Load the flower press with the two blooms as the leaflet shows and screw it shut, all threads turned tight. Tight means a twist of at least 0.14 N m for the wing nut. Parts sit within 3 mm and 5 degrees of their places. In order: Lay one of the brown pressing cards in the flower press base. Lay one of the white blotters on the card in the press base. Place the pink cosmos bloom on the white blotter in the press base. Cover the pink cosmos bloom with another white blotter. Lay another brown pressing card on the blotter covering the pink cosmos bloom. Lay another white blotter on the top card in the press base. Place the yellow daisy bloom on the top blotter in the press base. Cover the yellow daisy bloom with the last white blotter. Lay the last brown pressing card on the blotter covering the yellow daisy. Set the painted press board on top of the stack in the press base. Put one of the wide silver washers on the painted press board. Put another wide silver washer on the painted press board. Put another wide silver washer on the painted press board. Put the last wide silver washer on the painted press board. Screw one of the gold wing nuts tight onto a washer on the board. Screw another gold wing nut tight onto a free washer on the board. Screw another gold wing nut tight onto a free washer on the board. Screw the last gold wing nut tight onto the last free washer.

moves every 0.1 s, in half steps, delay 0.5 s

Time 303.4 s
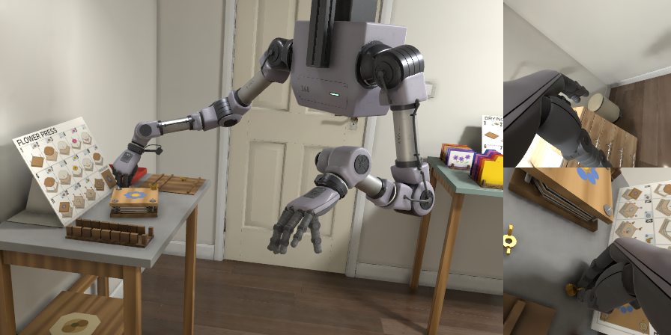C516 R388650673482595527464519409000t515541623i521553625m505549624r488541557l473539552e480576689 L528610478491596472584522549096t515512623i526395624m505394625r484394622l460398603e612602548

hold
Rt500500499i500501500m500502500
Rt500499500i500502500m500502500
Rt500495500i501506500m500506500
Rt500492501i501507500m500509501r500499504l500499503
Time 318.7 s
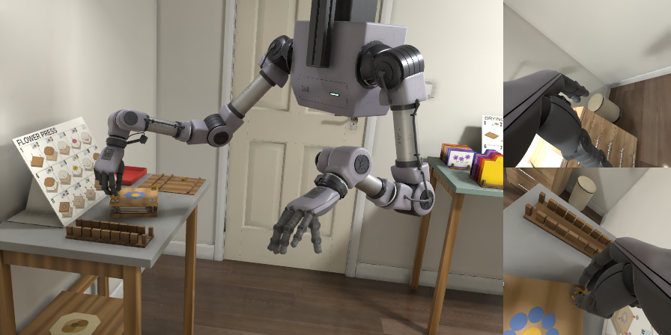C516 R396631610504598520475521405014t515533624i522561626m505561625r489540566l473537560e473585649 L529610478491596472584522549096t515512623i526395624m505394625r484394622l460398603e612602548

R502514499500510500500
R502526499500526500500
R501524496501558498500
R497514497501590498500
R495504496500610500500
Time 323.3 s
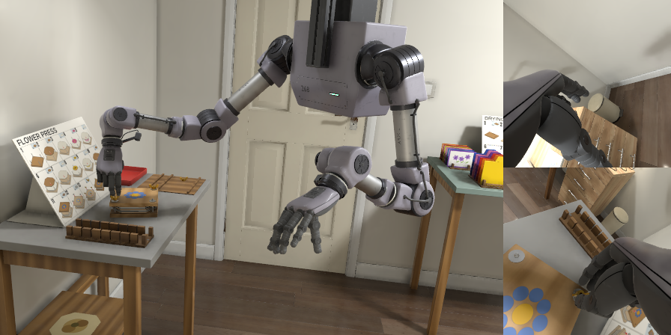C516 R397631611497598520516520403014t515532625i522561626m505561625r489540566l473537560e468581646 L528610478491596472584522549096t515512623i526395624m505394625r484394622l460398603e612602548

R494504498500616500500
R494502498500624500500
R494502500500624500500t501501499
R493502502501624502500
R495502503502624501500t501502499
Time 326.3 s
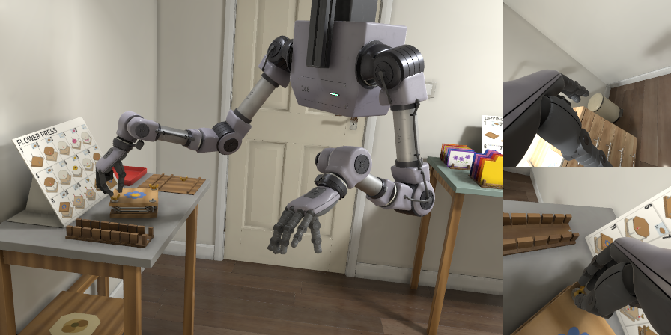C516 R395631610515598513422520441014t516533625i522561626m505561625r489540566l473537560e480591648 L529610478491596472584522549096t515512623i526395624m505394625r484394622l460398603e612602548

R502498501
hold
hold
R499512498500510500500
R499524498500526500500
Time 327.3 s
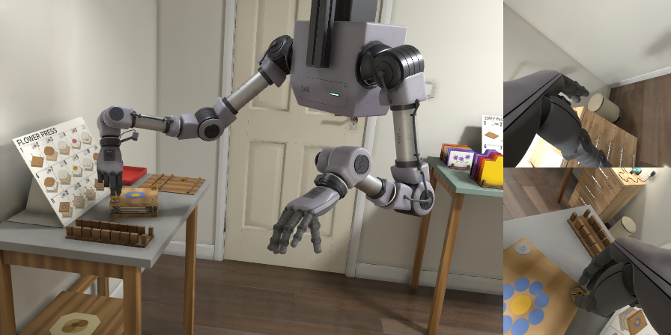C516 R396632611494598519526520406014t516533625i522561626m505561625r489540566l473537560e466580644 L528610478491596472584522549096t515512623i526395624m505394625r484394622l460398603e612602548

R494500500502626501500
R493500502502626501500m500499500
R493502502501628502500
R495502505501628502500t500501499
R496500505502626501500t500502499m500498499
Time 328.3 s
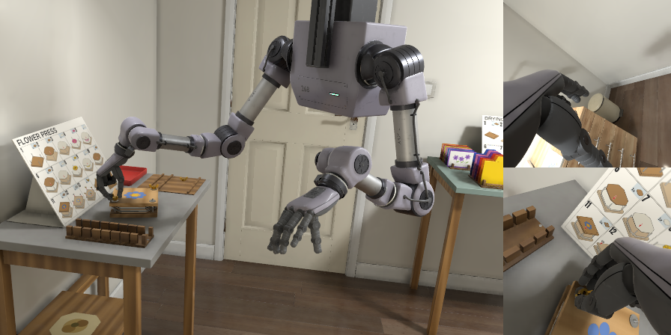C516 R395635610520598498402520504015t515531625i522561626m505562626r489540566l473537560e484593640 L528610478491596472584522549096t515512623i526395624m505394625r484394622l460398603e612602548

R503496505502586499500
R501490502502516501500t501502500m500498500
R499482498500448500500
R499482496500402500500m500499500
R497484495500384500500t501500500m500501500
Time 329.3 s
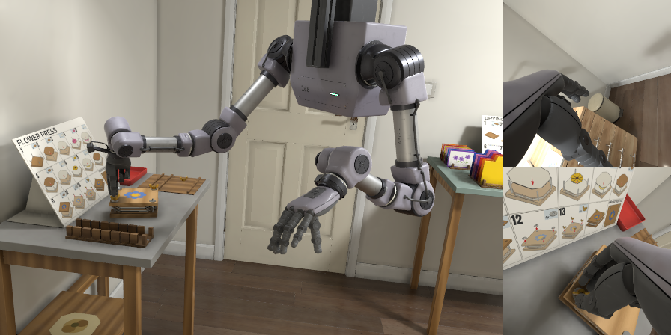C516 R394632611509598481459520589012t515533624i522561626m505560625r489540566l473537560e477586625 L529610478491596472584522549096t515512623i526395624m505394625r484394622l460398603e612602548

R505498497498376499500
R507500498498378499500
R507500498496376499500
R506500500496378499500
R505500504498376499500
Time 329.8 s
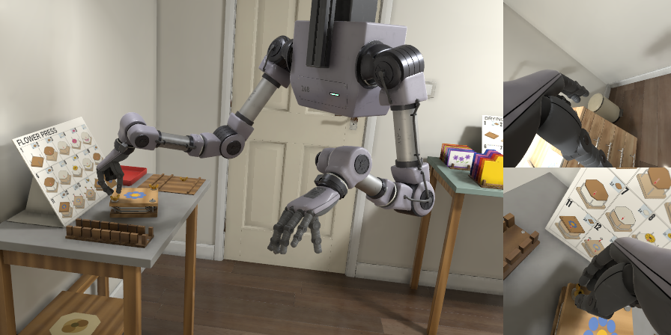C516 R395631610521598500402521504014t515532624i522561626m505561625r489540566l473537560e483592640 L529610478491596472585522549096t515512623i526395624m505394625r484394622l460398603e612602548

R505498504499376498500
R505498504499384498500
R504498501499424498500
R502500501499470498500
hold
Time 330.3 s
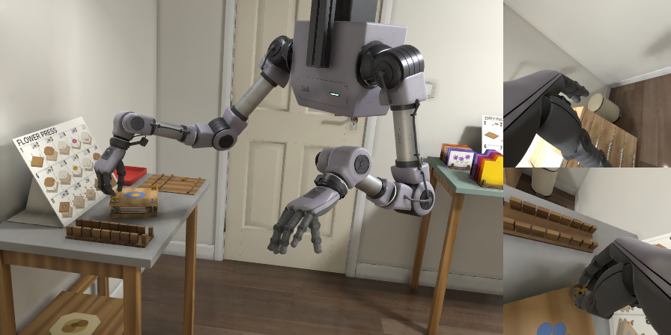C516 R396631610510598518452521415014t515532624i522561626m505561625r489540566l473537560e476588650 L528610478491596472584522549096t515512623i526395624m505394625r484394622l460398603e612602548

hold
R500512500500512500500
R500524500500528500500
R501522498502560501500
R497514497502590501500
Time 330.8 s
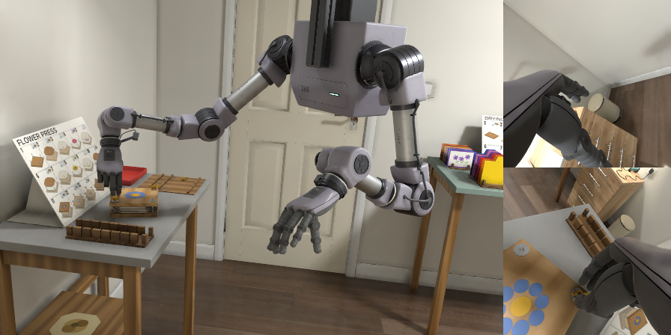C516 R396631611495598519527520406014t515532624i522561626m505561625r489540566l473537560e466580644 L528610478491596472584522549096t515512623i526395624m505394625r484394622l460398603e612602548

R495506496499608502500
R494504498499618502500
R494502500500622500500
R494502500500624500500
R493502502501626502500
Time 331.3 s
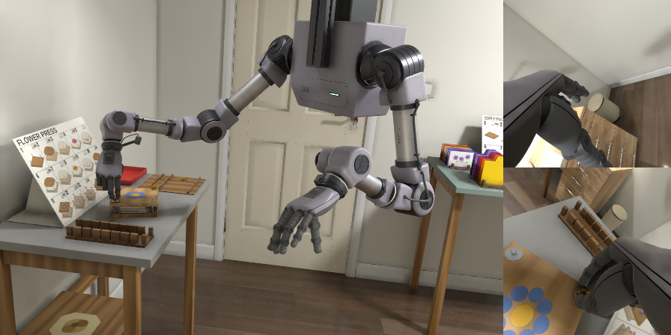C516 R396634611499598520506520402014t515532624i522561626m505562625r489540566l473537560e469582646 L528610478491596472584522549096t515512623i526395624m505394625r484394622l460398603e612602548

R495502505501622502500t500501500m500499500
R495502505502624501500
R494500507502626501500
R496500507502624501500t501502500
R500500508502624501500m500499500
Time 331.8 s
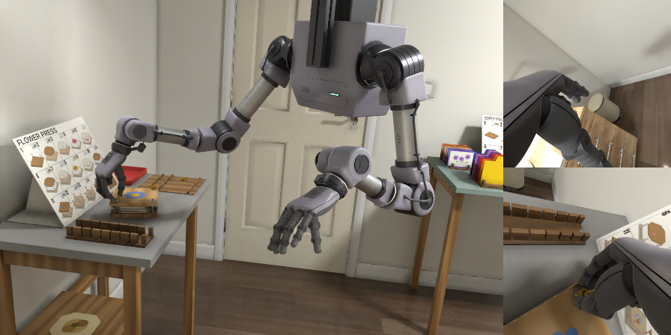C516 R395635610517598511419521445015t515532624i522561626m505562625r489540566l473537560e481591647 L528610478491596472584522549096t515512623i526395624m505394625r484394622l460398603e612602548

R500500508502624499500
R502500507502620499500
R503500505502610499500t501503499m500499500
R503498505502586501500
R499490502500518500500
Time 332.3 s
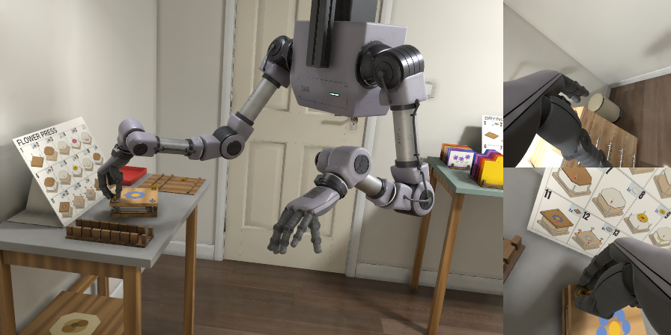C516 R394635610517598490414520547016t514531625i522561626m505562625r489540566l473537560e483592634 L528610478491596472584522549096t515512623i526395624m505394625r484394622l460398603e612602548

R498482499500446500500
R499480498501400498500
R500484494501382498500t500499500
R500490492500376500500m500501500
R502496492500374500500
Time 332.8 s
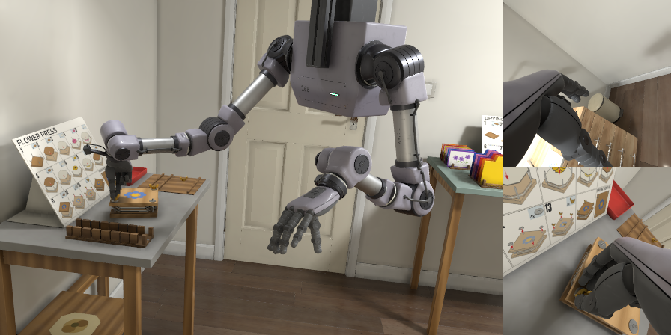C516 R394635611501598480492520598015t515532625i522561626m505562626r489540566l473537560e473582622 L528610478491596472584522549096t515512623i526395624m505394625r484394622l460398603e612602548

R502500494498374499500
R502500494498372499500
R504500495498372499500
R507500496498376499500
R507500498498376499500
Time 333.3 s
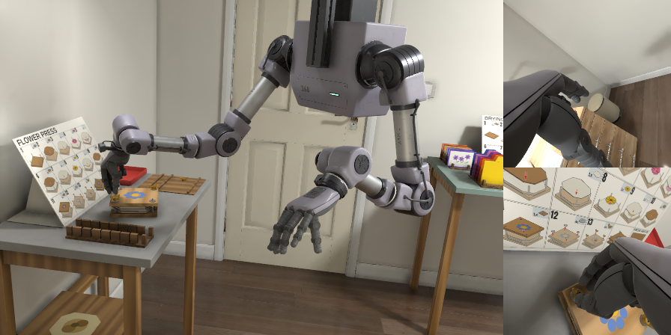C516 R394631611514598486432520571012t516534624i522561626m505561626r489540566l473537560e481590630 L528610478491596472584522549096t515512623i526395624m505394625r484394622l460398603e612602548

R507500498498376499500
R506498500496374499500
R508500502497374497500
R505498505499376498500
R505498504499382498500
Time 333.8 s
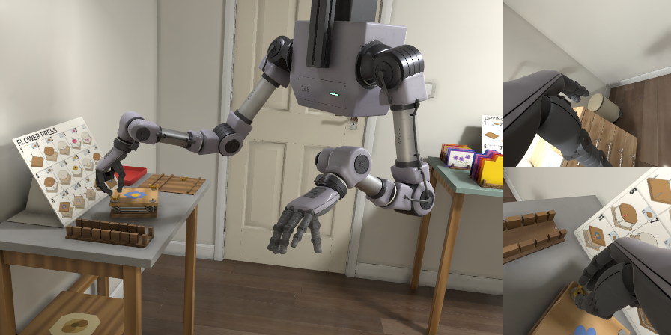C516 R395631610518598510411521459014t515533624i522561626m505562626r489540566l473537560e482592646 L528610478491596472584522549096t515512623i526395624m505394625r484394622l460398603e612602548

R504498501499422498500
hold
hold
hold
R499512498500510500500
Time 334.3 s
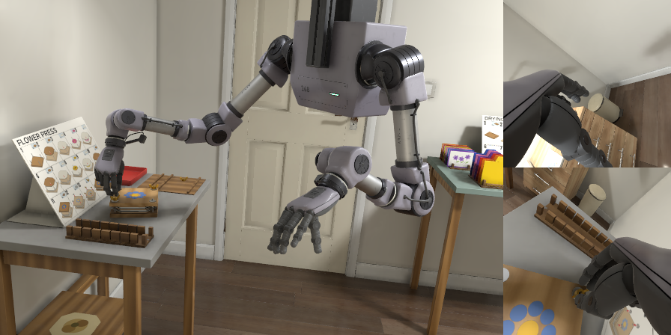C516 R396631611500598521497521402014t515533624i522561626m505562626r489540566l473537560e470583648 L528610478491596472584522549096t515512623i526395624m505394625r484394622l460398603e612602548

R499526498500526500500
R499526498500558500500
R497514497500588500500
R494506498500610500500
R494504498500622500500
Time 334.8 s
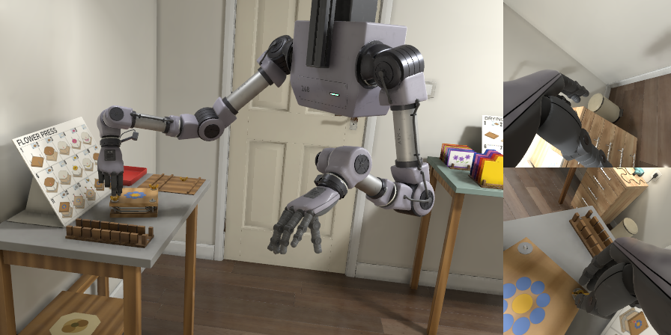C516 R396631611494598519530520407014t515533624i522561626m505562626r489540566l473537560e466579643 L529610478491596472584522549096t515512623i526395624m505394625r484394622l460398603e612602548

R494502498499626502500m500499500
R494500500499626502500
R494500500502624501500
R493502502502626501500t500501500m500498499
R495500505502624501500
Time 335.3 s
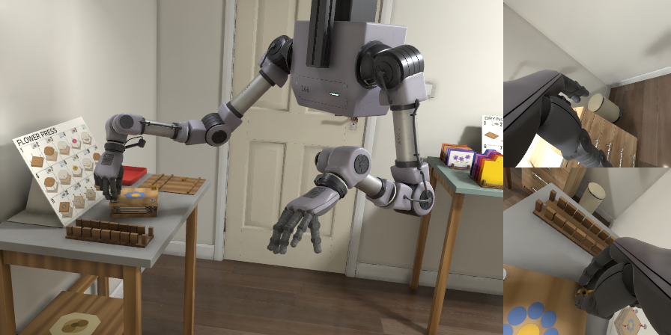C516 R396635610506598520475521406015t515532624i522561626m505562626r489540566l473537560e473585648 L528610478491596472584522549096t515512623i526395624m505394625r484394622l460398603e612602548

R496500505502626501500m500498499
R496500507502626501500
R498500508502628501500
R500500508502626499500t501502500m500498499
R500500506502624499500
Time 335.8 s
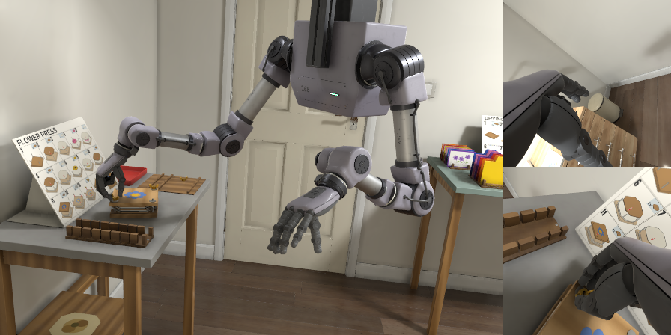C516 R395635610521598503404521482015t515531624i522561626m505562626r489540566l473537560e483593643 L528610478491596472584522549096t515512623i526395624m505394625r484394622l460398603e612602548

R503500505504612499500
R503496505504588499500t501503500
R501488502502518499500
R498480499501448498500m500498500
R499482496500400500500m500499500
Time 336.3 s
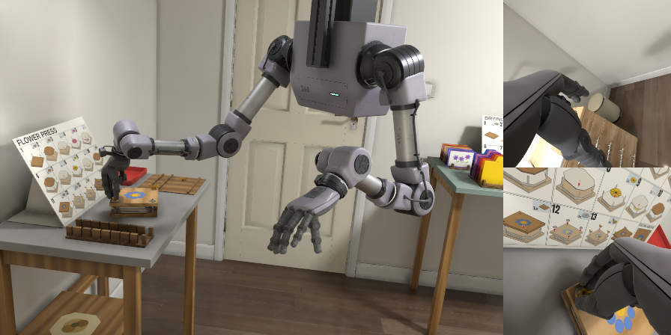C516 R394636611512598483441521578015t514531625i522561626m505562625r489540566l473537560e480589628 L529610478491596472584522549096t515512623i526395624m505394625r484394622l460398603e612602548

R500486494500384500500t500499500m500501501
R500490494500376500500
R502496494500374500500
R504500495500376500500
R504500493498374499500
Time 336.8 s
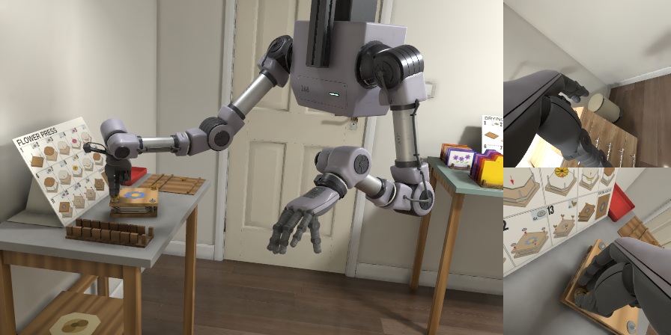C516 R393633611505598481476520595012t515533625i522561626m505560625r489540566l473537560e475584623 L528610478491596472584522549096t515512623i526395624m505394625r484394622l460398603e612602548

R504500495498374499500
R505498495498376499500
R507500498498376499500
R506500500498374499500
R506500502498376499500
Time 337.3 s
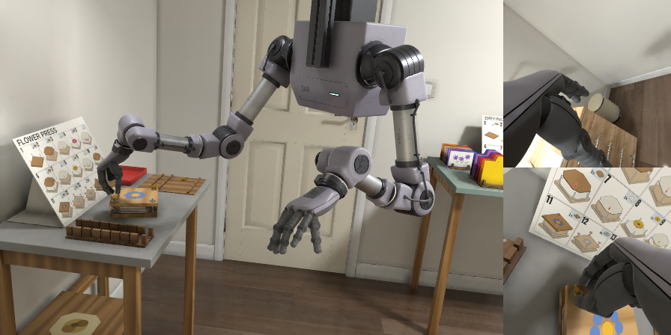C516 R394632610520598496405520524014t515533625i522561626m505561625r489540566l473537560e483592637 L528610478491596472584522549096t515512623i526395624m505394625r484394622l460398603e612602548

R508500502499376498500
R505498504499376498500
R505498504497386497500
R503498503497426497500
hold
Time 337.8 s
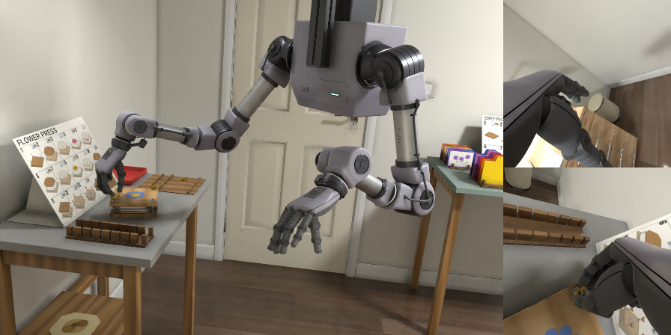C516 R396632610512598517437521425014t515533625i522561626m505561625r489540566l473537560e478589649 L529610478491596472584522549096t515512623i526395624m505394625r484394622l460398603e612602548

R502500501501496498500
hold
R501502498
R501514498502512501500
R501524498502528501500
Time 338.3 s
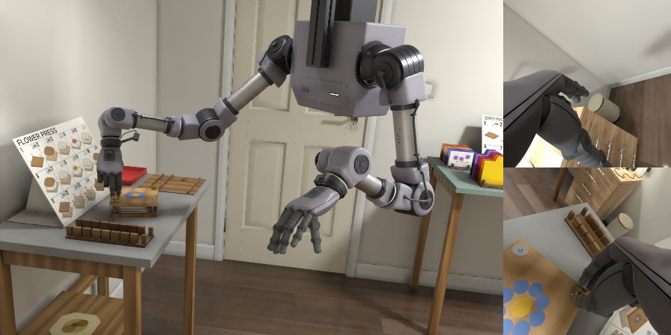C516 R396631611494598519527519406014t515533625i522561626m505561625r489540566l473537560e466580644 L528610478491596472584522549096t515512623i526395624m505394625r484394622l460398603e612602548

R499522498502558501500
R497512497500588500500
R495506496500608500500
R494504498500618500500
R494502498501626502500
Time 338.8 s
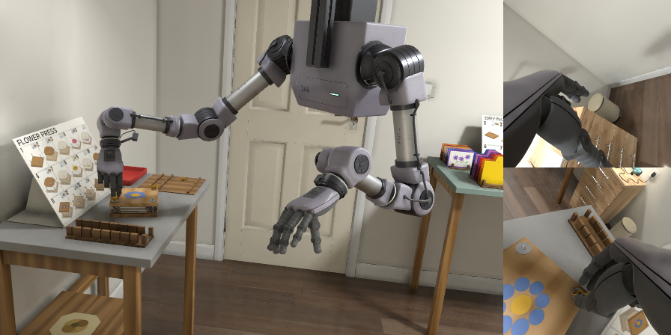C516 R396632611495598519527520406014t515533625i522561626m505561625r489540566l473537560e466580644 L528610478491596472584522549096t515512623i526395624m505394625r484394622l460398603e612602548

R494502500501628502500t501501499
R494502500501626502500m500499499
R493502502501626502500
R495502505501624502500
R496500505502624501500
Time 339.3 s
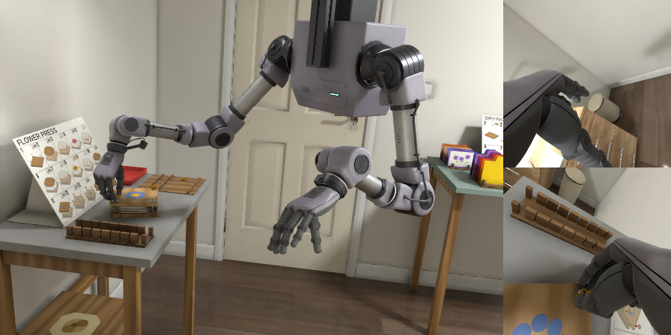C516 R396635610511598518454521414015t515532625i522561626m505562626r489540566l473537560e476588649 L528610478491596472584522549096t515512623i526395624m505394625r484394622l460398603e612602548

R498500508502624501500t501502500
R498500508502624501500
R500500506502626501500
R502500507502622499500m500498500
R502500507502610499500t501502499
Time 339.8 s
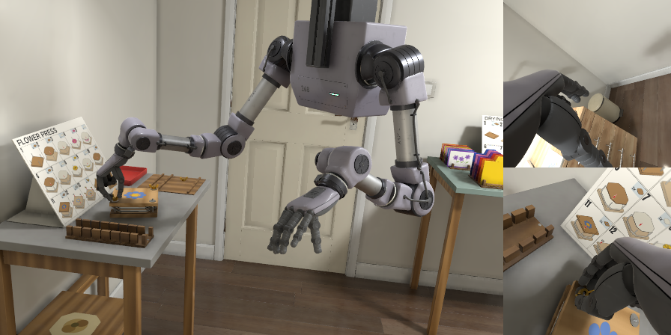C516 R395636610520598499402520505015t515531624i522561626m505562625r489540566l473537560e484593640 L528610478491596472584522549096t515512623i526395624m505394625r484394622l460398603e612602548

R503498505502584499500
R502490501502518499500
R499480498502448499500t501503500
R499480496501400498500t500502500
R499486496501382498500t499499501m500501500
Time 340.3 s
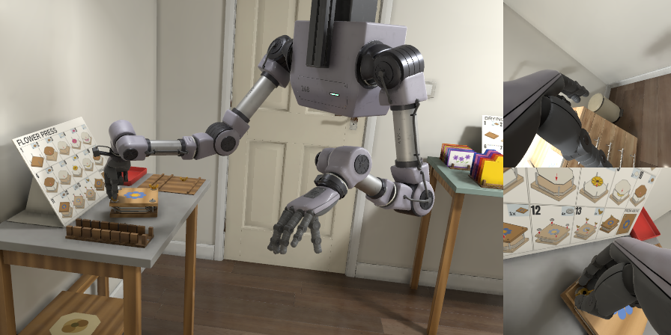C516 R394636611508598481461520590015t515532624i522561626m505562625r489540566l473537560e478586625 L528610478491596472584522549096t515512623i526395624m505394625r484394622l460398603e612602548

R500492494500378500500
R502496492498374499500
R504498493498376499500
R504500495498374499500
R504500495498374499500
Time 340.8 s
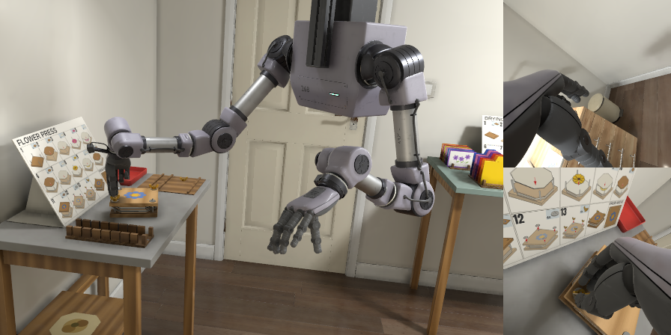C516 R394633611509598482458520588012t516534624i522561626m505560625r489540566l473537560e477586625 L528610478491596472584522549096t515512623i526395624m505394625r484394622l460398603e612602548

R505500497498374499500
R507500498498376499500
R506500500499374498500
R506498500499376498500
R506498502497374497500
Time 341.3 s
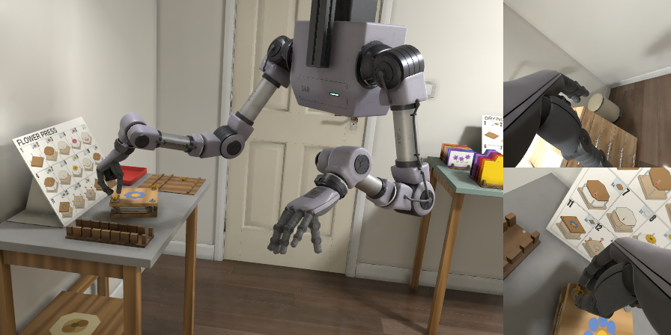C516 R395632610520598501402520502014t515532625i522561626m505561625r489540566l473537560e483593640 L528610478491596472584522549096t515512623i526395624m505394625r484394622l460398603e612602548

R507500504497374497500
R505500505499384498500
R503498503499422498500
hold
hold
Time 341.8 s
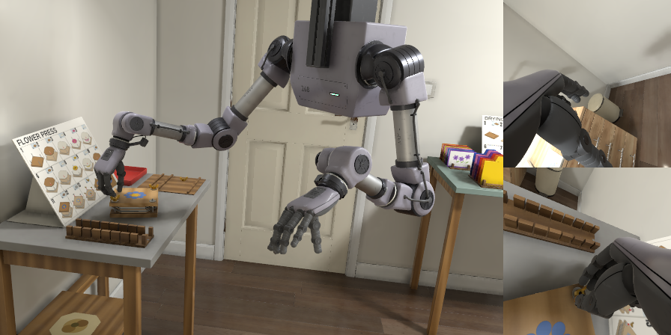C516 R396632610509598520455521413014t515532625i522561626m505561625r489540566l473537560e476588649 L528610478491596472584522549096t515512623i526395624m505394625r484394622l460398603e612602548

hold
R501514498500510500500
R501526498500526500500
R501526498500558500500
R497514497500588500500
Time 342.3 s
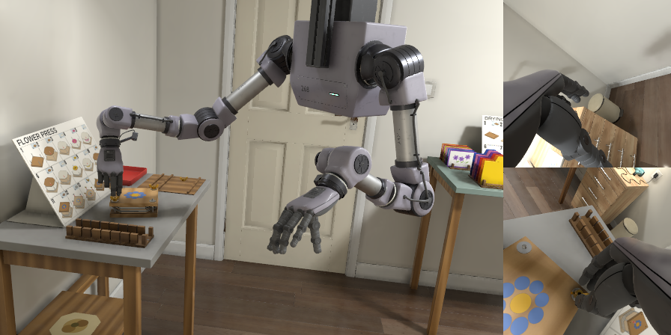C516 R396631611494598519531520407014t515532625i522561626m505561625r489540566l473537560e466579643 L528610478491596472584522549096t515512623i526395624m505394625r484394622l460398603e612602548

R494506498500608500500
R495502496500616500500
R494502498499620502500
R494502500501622502500t501501499m500499500
R494500500502620501500t501502499
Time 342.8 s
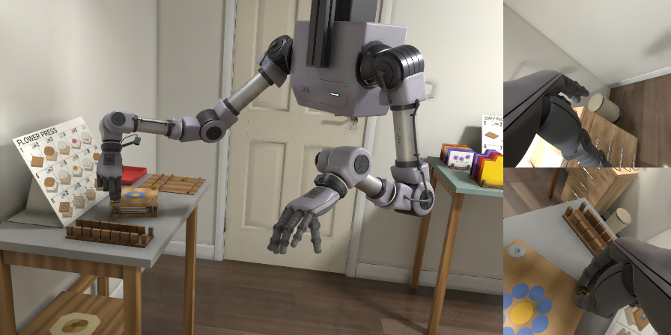C516 R396635610498598520512520403014t515532625i522561626m505561625r489540566l473537560e469582645 L528610478491596472584522549096t515512623i526395624m505394625r484394622l460398603e612602548

R493500502502624501500
R495500505502622501500t501502500
R495500505502622501500m500498500
R496502507502620501500
R498500508504624501500
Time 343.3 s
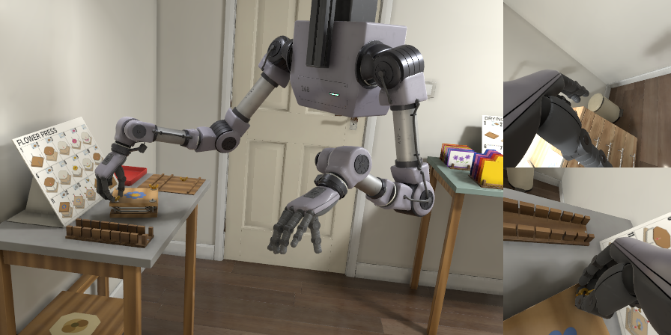C516 R396636610516598512423521439015t514532625i522561626m505562625r489540566l473537560e480591648 L528610478491596472584522549096t515512623i526395624m505394625r484394622l460398603e612602548

R500500508504620499500t501502499
R502500507502622499500m500499499
R502500507502610501500
R503500505502598501500
R503500505502578501500
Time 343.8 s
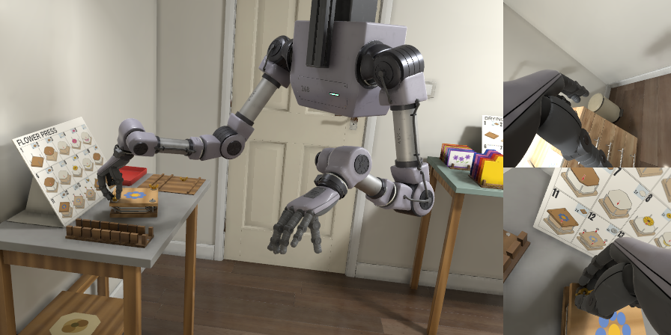C516 R394636610519598491411521541015t515532625i522561626m505562626r489540566l473537560e483592634 L528610478491596472584522549096t515512623i526395624m505394625r484394622l460398603e612602548

R503498503500560500500
R501500502501532498500t501502500
R499500502501512498500
hold
hold
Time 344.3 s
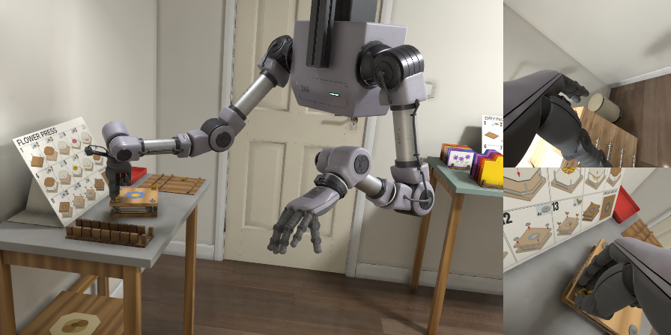C516 R394636611503598480486520597014t515532624i522561626m505561625r489540566l473537560e474583622 L528610478491596472584522549096t515512623i526395624m505394625r484394622l460398603e612602548

R500488500499476502500
R497478497499452502500t501501500i500502500m500501500
R496478499500438500500
R494484498500430500500t499498500
R495492496500412500500t499497500i500502500m500503500
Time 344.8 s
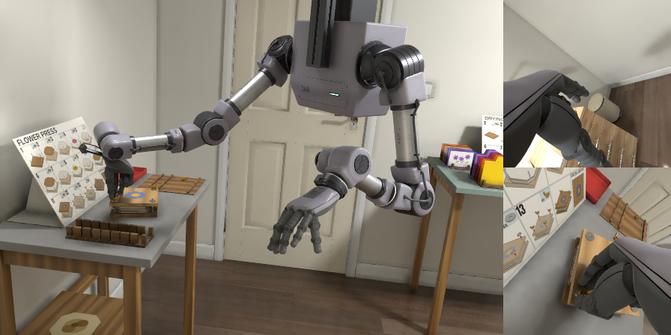C516 R394636612498598481515520597015t515532624i522561626m505561625r489540566l473537560e470578620 L528610478491596472584522549096t515512623i526395624m505394625r484394622l460398603e612602548

R496498493498394499500i500501500m500501500
R496502491498388499500t500496500i500503500m500503500
R496500491498384499500t500498500i500501500m500501500
R499500489499384498500t500497500i500503500m500504500
R501500488499382498500t500499500i500501500m500501500
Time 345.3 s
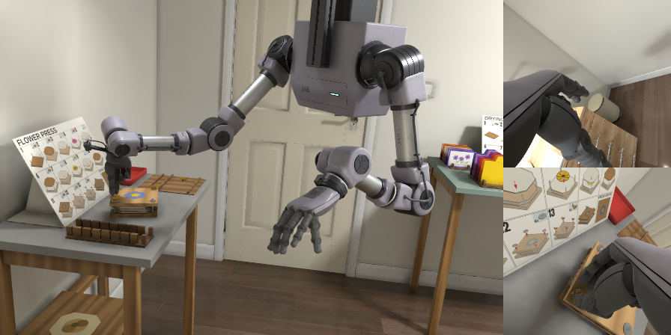C516 R393632611504598481481520596015t516533624i522563626m505562625r489540566l473537560e475584623 L528610478491596472584522549096t515512623i526395624m505394625r484394622l460398603e612602548

R504502487499382496500t500497500i500503500m500504500
R508502488500382494500t500499500i500501500m500501500
R510502488501384490500t500496500i500504500m500504500
R511502491505382491500
R514502494507382490500m500502500
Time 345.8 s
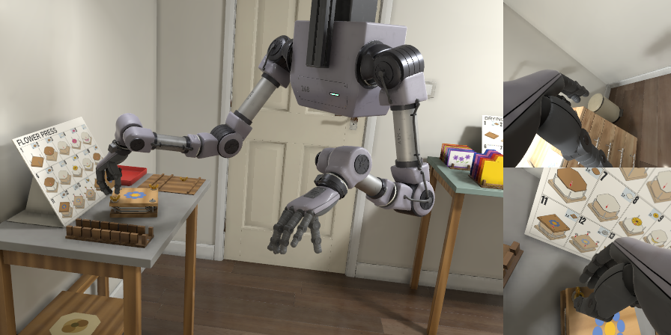C516 R393632609520598494407521531022t515528624i522565626m505565625r489540566l473537560e482591635 L528610478491596472585522549096t515512623i526395624m505394625r484394622l460398603e612602548

R519504497511386491500
R518502503514396494500
R515504504518406495500
R512504503522428496500
R510506503521448498500
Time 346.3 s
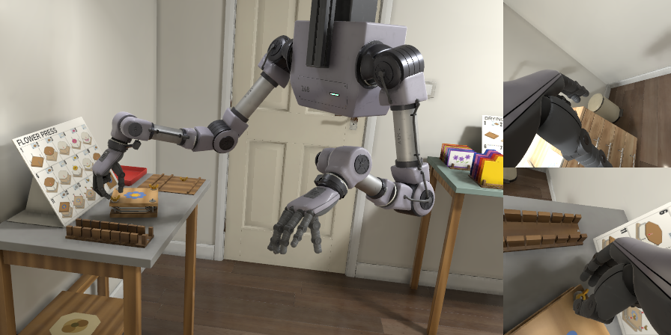C516 R395632608520596520429528436030t515525624i522570626m505570625r489540566l473537560e477588642 L528610478491596472584522549096t515512623i526395624m505394625r484394622l460398603e612602548

R506512502515472500500
R501520502
R499524502502498501500
R500522500
R501516498
